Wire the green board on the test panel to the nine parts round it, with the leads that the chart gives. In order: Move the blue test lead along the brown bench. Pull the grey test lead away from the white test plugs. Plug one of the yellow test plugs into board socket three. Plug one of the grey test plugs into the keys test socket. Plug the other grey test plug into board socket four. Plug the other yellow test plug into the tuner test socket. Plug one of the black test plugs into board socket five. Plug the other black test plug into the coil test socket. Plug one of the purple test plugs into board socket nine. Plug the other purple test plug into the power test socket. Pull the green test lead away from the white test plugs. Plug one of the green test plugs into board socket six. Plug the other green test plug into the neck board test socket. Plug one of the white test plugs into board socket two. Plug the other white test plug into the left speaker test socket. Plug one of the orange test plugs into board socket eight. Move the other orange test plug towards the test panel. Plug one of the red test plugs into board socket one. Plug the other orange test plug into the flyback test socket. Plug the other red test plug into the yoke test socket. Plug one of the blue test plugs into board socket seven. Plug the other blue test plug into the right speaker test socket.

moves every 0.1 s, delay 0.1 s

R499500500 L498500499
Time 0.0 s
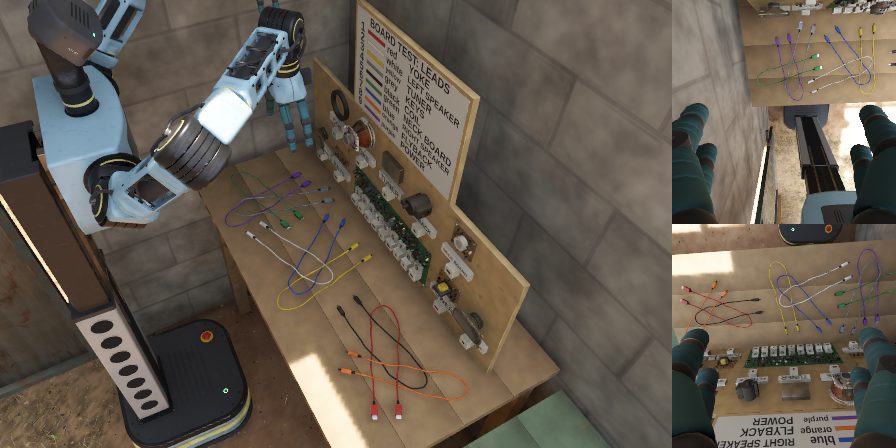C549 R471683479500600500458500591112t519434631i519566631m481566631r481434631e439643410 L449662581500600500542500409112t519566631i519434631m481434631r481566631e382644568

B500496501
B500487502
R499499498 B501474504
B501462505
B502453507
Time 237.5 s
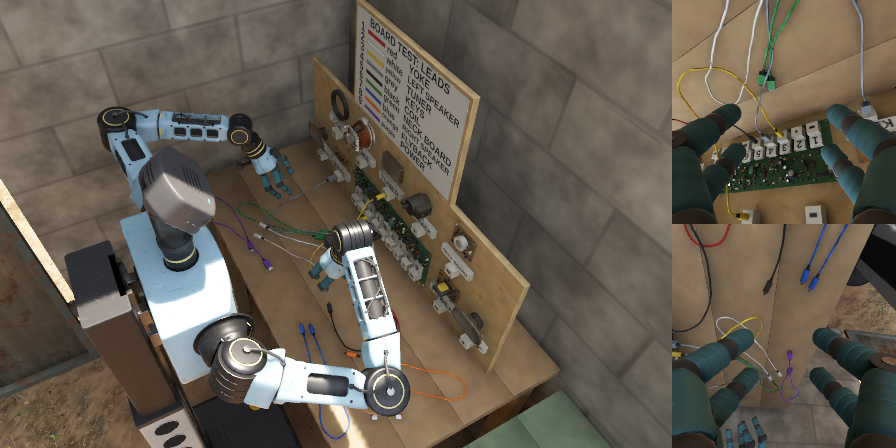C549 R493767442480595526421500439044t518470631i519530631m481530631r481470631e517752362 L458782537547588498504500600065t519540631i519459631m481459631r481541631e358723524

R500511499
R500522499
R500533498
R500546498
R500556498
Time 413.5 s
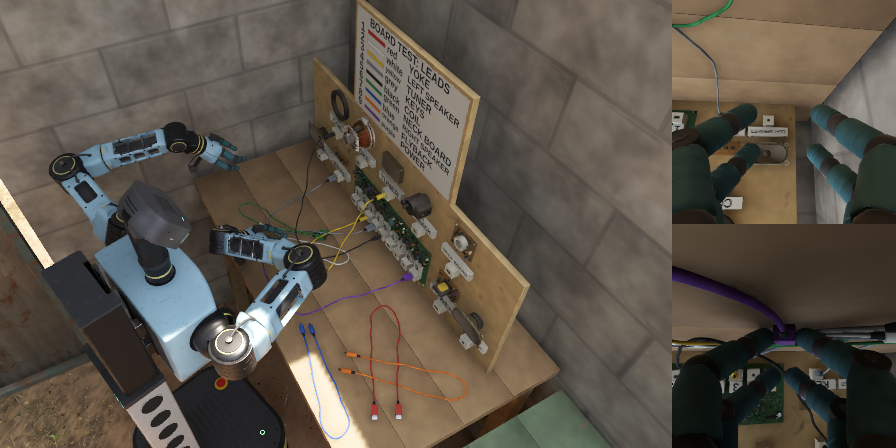C549 R453824518566556551439500579016t519485631i519517631m481507631r481490631e477771450 L416792575560569539446500584040t519528631i519472631m481472631r481528631e311765527

R498499498t500504499i500493498m500493497r500506498
R497498497t500515494i500477490m500478487r500521488
R495494495t500524487i500464478m500466474r500533475
R494489494t500526484i500462473m500464469r500536470e498493501
R494485494t500526485i500461473m500464470r500536471e498491501
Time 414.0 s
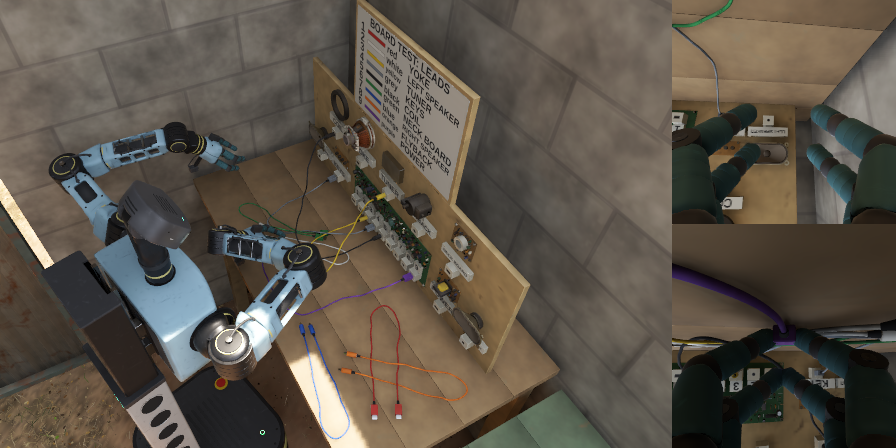C549 R452824518566556551439500579011t519487630i519514631m481504630r481494630e477770450 L416792575560569539446500584040t519528631i519472631m481472631r481528631e311765527

R495483495t500525486e498490501
R497484497
R499487498
R500491498
hold
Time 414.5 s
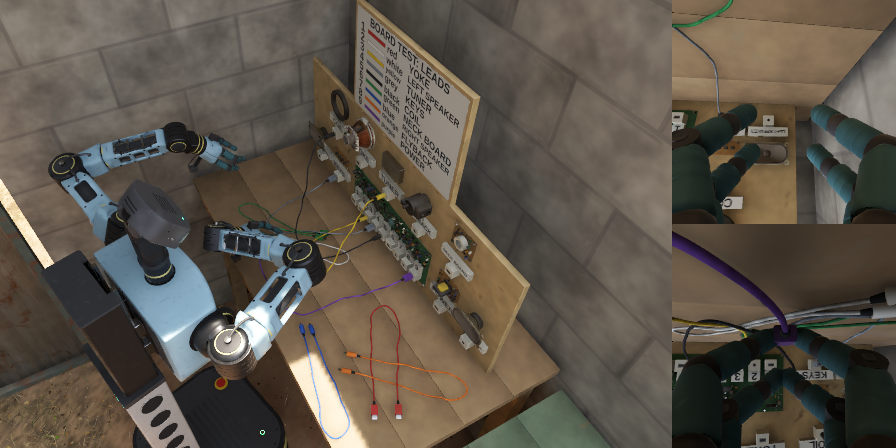C549 R450818516566556551439500579010t519488629i519514631m481503630r481494630e477767450 L416792575561569539446500584040t519528631i519472631m481472631r481528631e311764527

hold
R500499499
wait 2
R501497498
R504495496
R510492491
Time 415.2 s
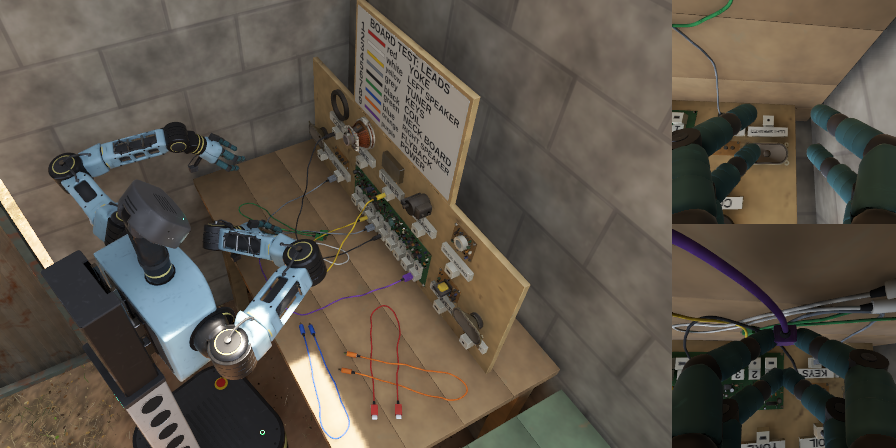C549 R450817516566556551439500579010t519488629i519514631m481503630r481494630e477767450 L416792575560569539446500584040t519528631i519472631m481472631r481528631e311764527

R517490485501501500500
R526488476
R535486470500502500500
R542486464500503500500
R546486461e538486458
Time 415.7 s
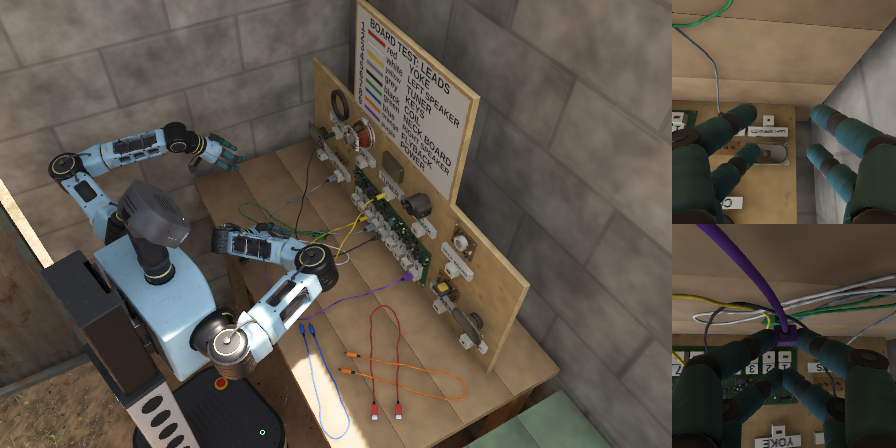C549 R459813509566556550439500580010t519488629i519514631m481503630r481494630e485764444 L416792575561569539446500584040t519528631i519472631m481472631r481528631e311764527

R548487459500503500500t500524487i500461472e535485454
R548487458500503500500e534487449
R548487458500504500500e532489445
R549487458
R549488460499503499500
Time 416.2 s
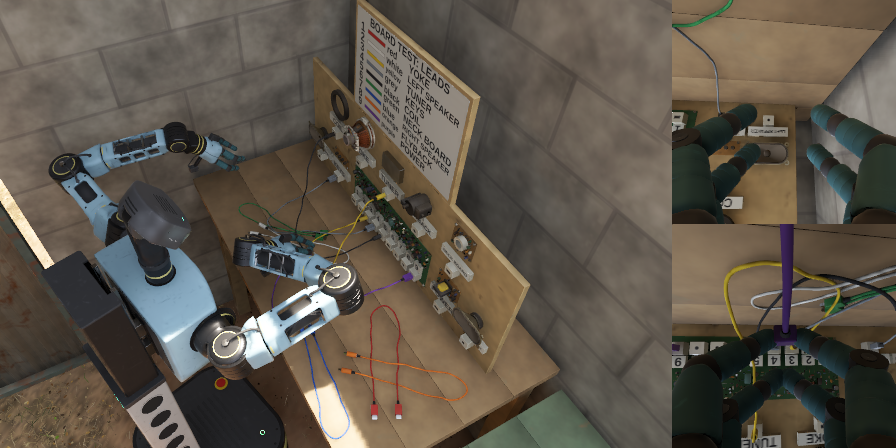C549 R477808494567556549442499581010t519488629i519514631m481503630r481494630e499759426 L416792575561569539446500584040t519528631i519472631m481472631r481528631e311765527

R550489464499503499500
R551491470500504499500
R553493475500504500500
R556496475500504500500e507503440
R557499473500503500500e503504438
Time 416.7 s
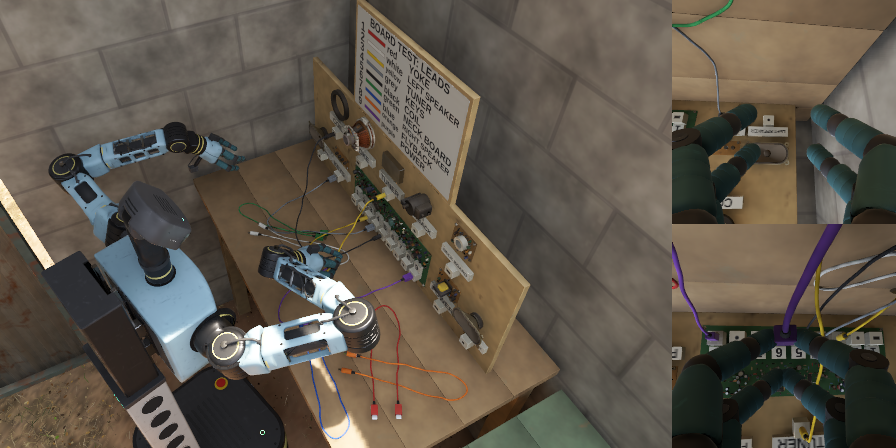C549 R497804482569556546445500584010t519488629i519514631m481503630r481494630e507758402 L416792575561569539446500584040t519528631i519472631m481472631r481528631e311765527

R559501468500503500500
R559503463500503500500
R559503456500503500500
R558504450500503499500
R553504446500503499500
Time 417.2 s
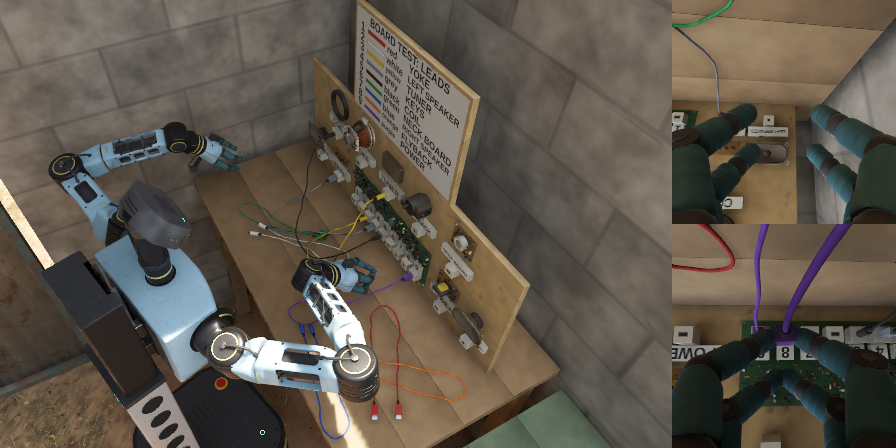C549 R520805468571556543448500586010t519488629i519514631m481503630r481494630e506761376 L416792575561569539446500584040t519528631i519472631m481472631r481528631e311764527

R547505444500503499500
R538506449500503500500
R529508456500503500500t500523488i500460471
R520509466
R514510475500502500500
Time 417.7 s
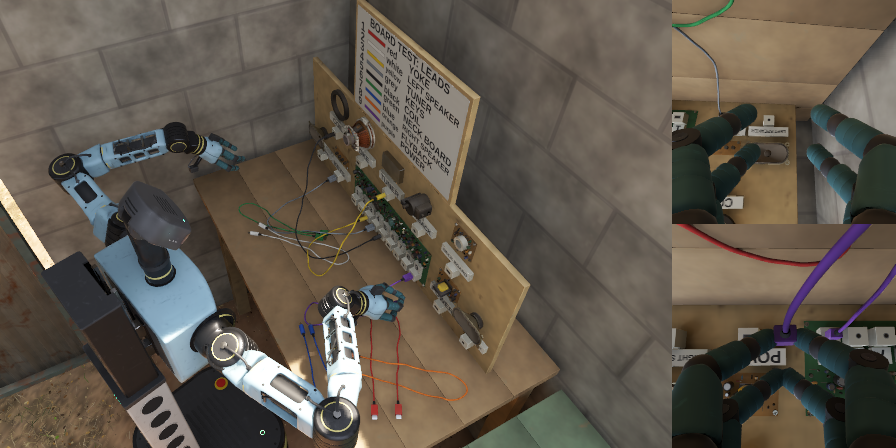C549 R537807449572556541451500587010t519488629i519514631m481503630r481494630e496769352 L416791575561569539446500584040t519528631i519472631m481472631r481528631e311764527

R512511483
R514511490
R521511496500501500500
R528511501
R529510503
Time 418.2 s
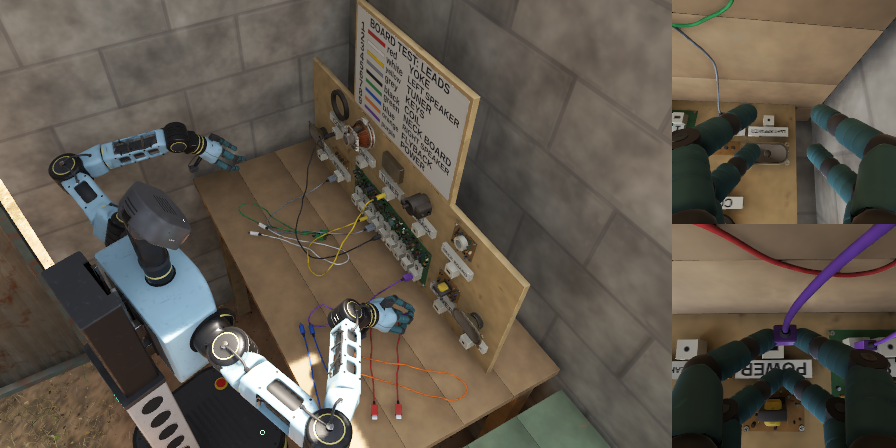C549 R543812444573556540452500588010t519488629i519514631m481503630r481494630e491772346 L416792575560569539446500584040t519528631i519472631m481472631r481528631e312764527

R527508504500501499500
R521506503
R515503502
hold
R503500500
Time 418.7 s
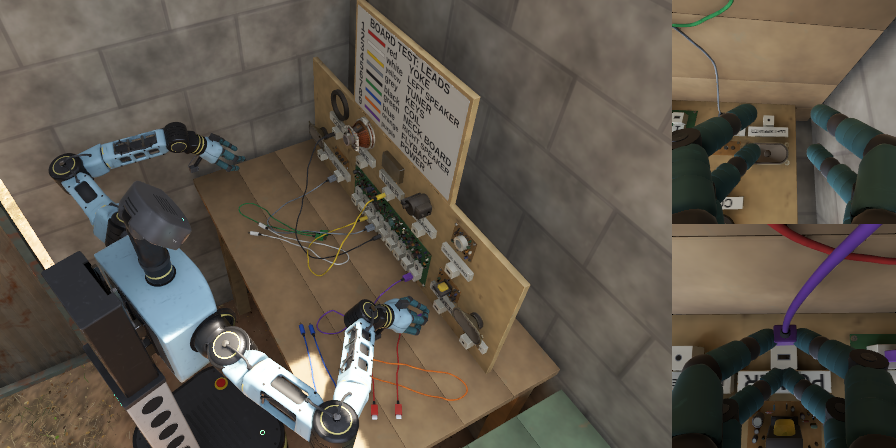C549 R552815445573556539453500589010t519488629i519514631m481503630r481494630e494771350 L416792575560569539446500584040t519528631i519472631m481472631r481528631e311764527

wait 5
R499500500
hold
hold
hold
R502495501501499501500
R506492502
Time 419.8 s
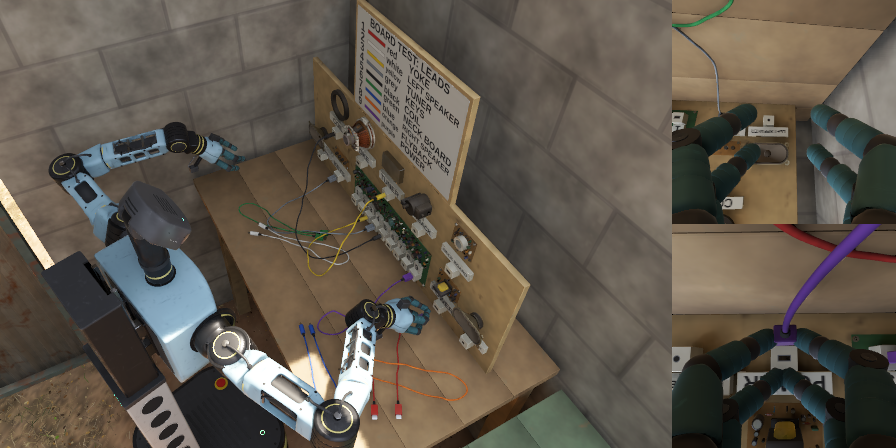C549 R553815445574556539453500589010t519488629i519514631m481503630r481494630e495771351 L416792575560569539446500584040t519528631i519472631m481472631r481528631e311764527

R509489503502499501500
R509488504
R509490504501499500500
R508493503501499500500
R507496503
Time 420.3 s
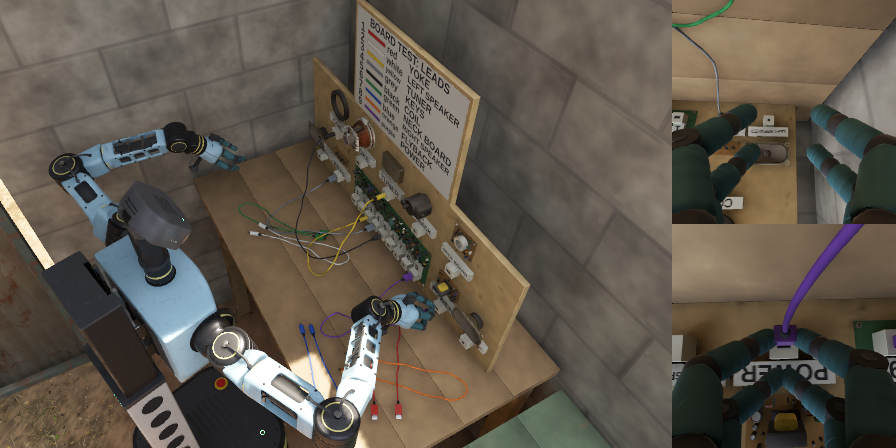C549 R556812447572556541452498588010t519488629i519514631m481503630r481494630e495770351 L416792575560569539446500584040t519528631i519472631m481472631r481528631e311764527

R507498503i500460470
R507499504
R508499504
R509499504
R509499504
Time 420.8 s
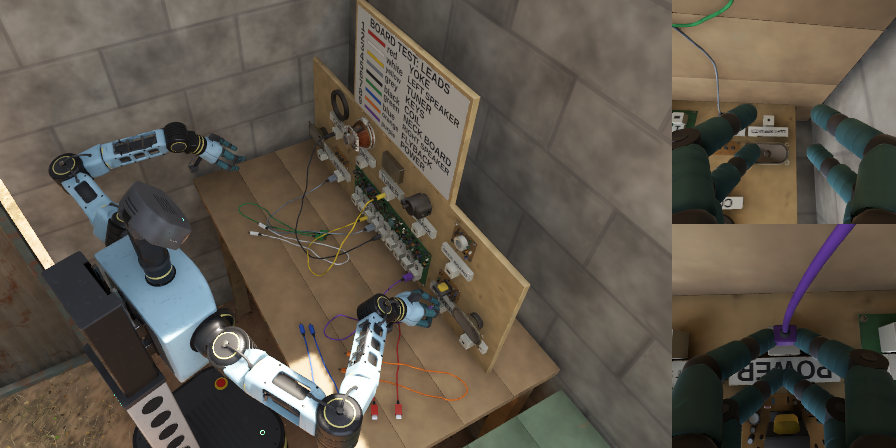C549 R559811448572556541452497588010t519488629i519514630m481503630r481494630e497770353 L416792575560569539446500584040t519528631i519472631m481472631r481528631e311764527

R510500505e505495509
R511500505e505495509
R510501505e504495508
hold
R503501501
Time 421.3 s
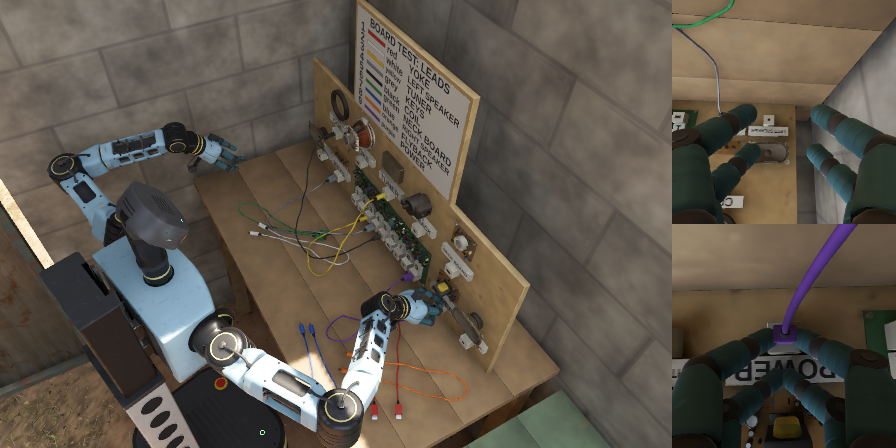C549 R562811450572556541452498588010t519488629i519514630m481503630r481494630e498768355 L415791575561569539446500584040t519528631i519472631m481472631r481528631e312764527

R499500499
R497500497
R495499497
R495499497
hold
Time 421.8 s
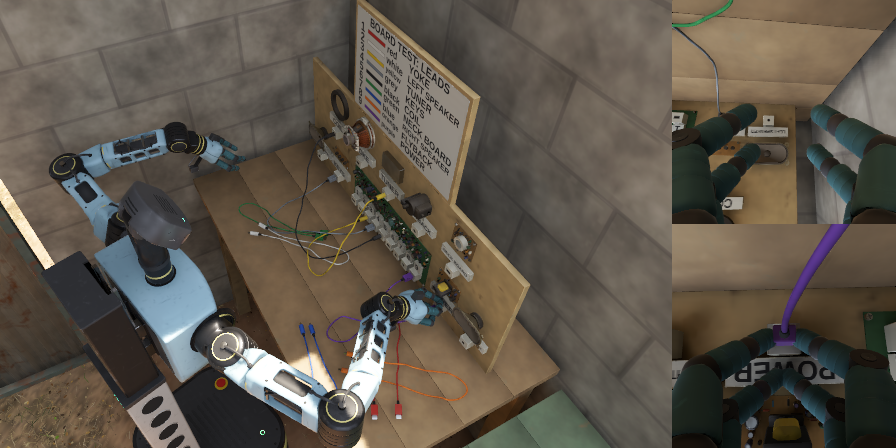C549 R561811449572556541452498588010t519487630i519514630m481503630r481494630e498769355 L416792575560570539446500584040t519528631i519472631m481472631r481528631e312764527

hold
hold
R498498499
R498499499500500500500
hold
R498499499
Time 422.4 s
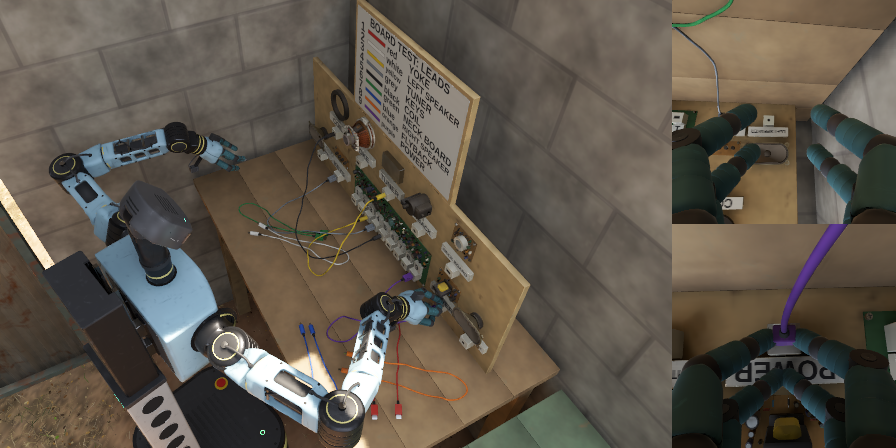C549 R561811449572555541452498588010t519487630i519514630m481503630r481494630e498769354 L416792575560570539446500584040t519528631i519472631m481472631r481528631e311764527

Rt500520490i501465476m500468476r500532477 Lt500497500i500503500m500503500r500497500
R497499498t500509497i500484493m500485492r500515493 L500500498500501500500t500496500i500505500m500505500r500495500
R496499497t500499500i500501500m500501500r500499500 L502501497499503501500t500496500
Rt500497500i500503500m500504500r500496500 L504503495499507502500t500496500i500505500m500505500r500495500
R496499497t500496500i500504500m500506500r500494500 L507506493498512503500t500499500m500503499
R494498497t500485500i500514500m500522500r500481500 L510508491498516505500t500490497i500515495m500516495r500485495
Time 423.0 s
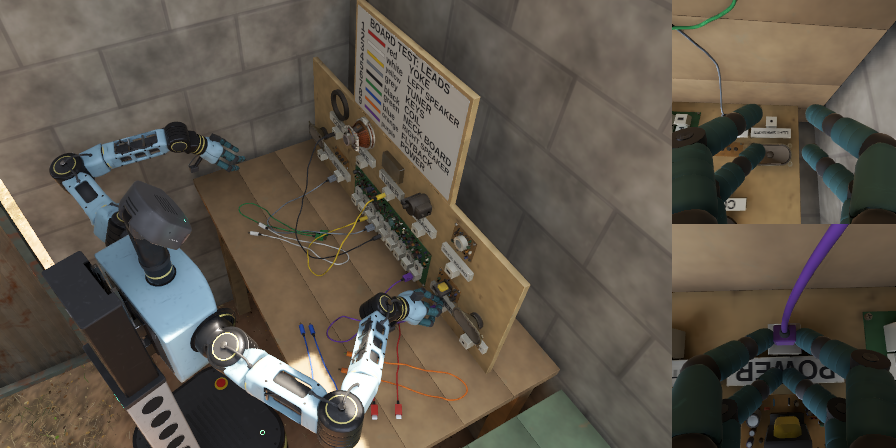C549 R561811449573555541452498588015t519485630i519516631m481506631r481492630e497769354 L417792575561570537448500586031t519524631i519476631m481477631r481523631e312765528

R492496496t500486501i500515500m500521501r500482501 L513511489497520506500t500498500i500503499m500504499r500497499
R486492492t500492500i500509500m500517500r500485500 L515512487497522507500t500491498i500514496m500514496r500486496
R480488488499499500500t500498500i500502500r500493500 L516512486497523507500t500503502i500494503m500493503r500506503
R474483485499497501500 L516512485498523508500
R471479485498494502500m500501500 L516512485499523508500i500492503m500491503r500509503
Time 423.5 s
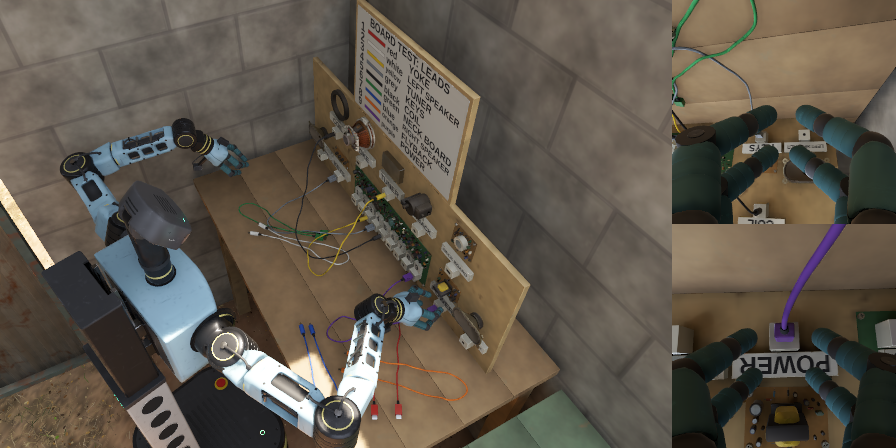C549 R557809447572555541452498588041t519472631i519529631m481527631r481473631e495770351 L422796570562576518472500596013t519516629i519487628m481488628r481512628e317768533

R473477486497489504500 L516512485499523508500i500496501r500505501
R476475488496485505500 L515513485500523508500
R480474491495481506500 L515513484500523508500
R482474493494478507500 L516513484500523508500
R484475495494478506500 L516513484501523508500
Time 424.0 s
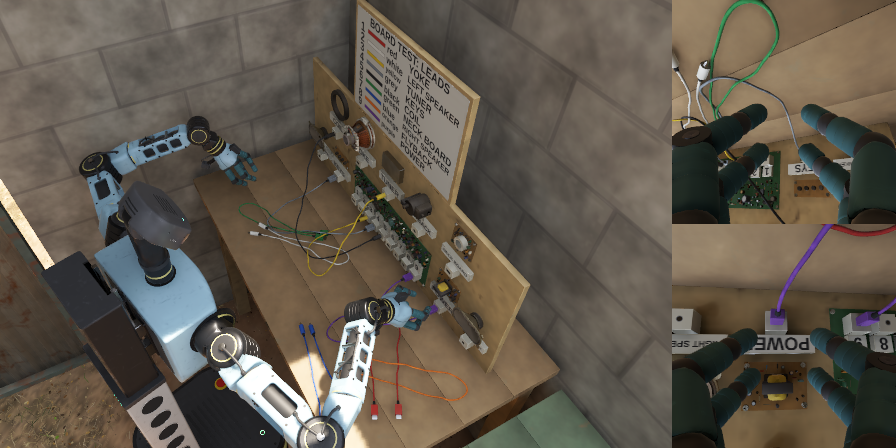C549 R547801442563561548440499580040t519472631i519528631m481528631r481472631e488772343 L428802564556583499503500600025t519521631i519479631m481479631r481521631e327774539

R486477496494479506500 L515513484502523508500
R489481497495483504500 L515513484502523508500
R491486497496487503500 L515513484503524508500
R494491498 L515513484503524507500
L514513484504523507500
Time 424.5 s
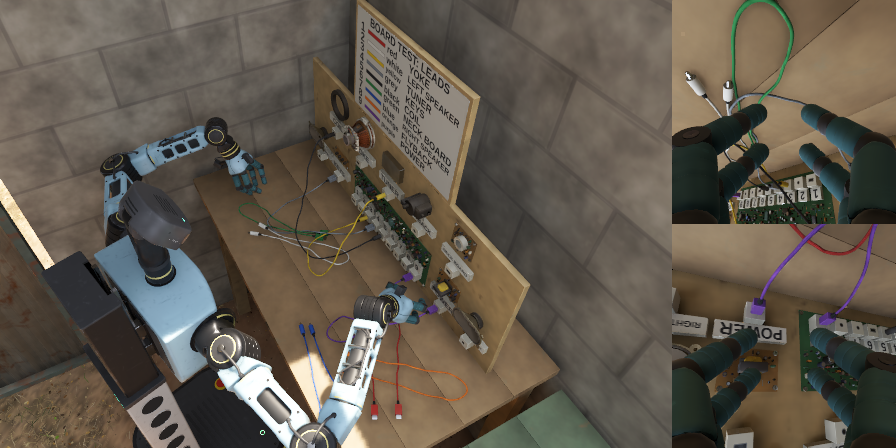C549 R541793441546568557422500563040t519472631i519528631m481528631r481472631e486773341 L434807558544589484534500594025t519521631i519479631m481479631r481521631e339779544

L513511485504521506500
L511510486504519506500
R499499500 L509508489503515505500
L506506492502511503500
L503503495e507499501
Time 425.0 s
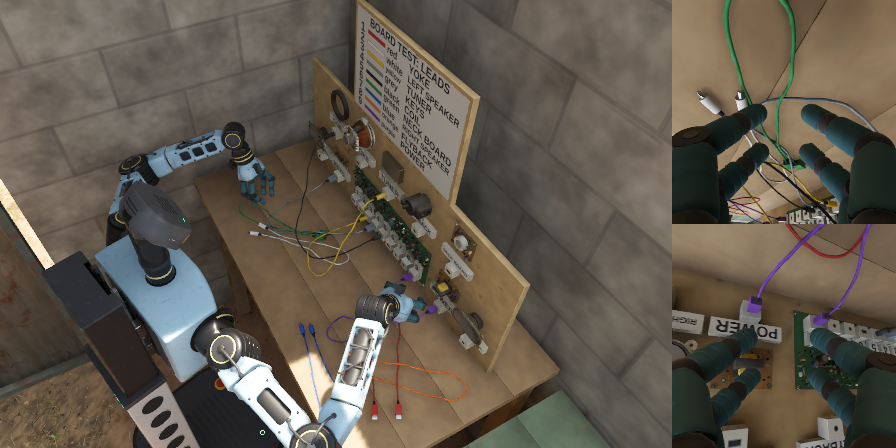C549 R541792441543569558420500560040t519472631i519528631m481528631r481472631e486772341 L439812552530593478559500581025t519521631i519479631m481479631r481521631e350782546

L501502497e503497501
hold
hold
hold
hold
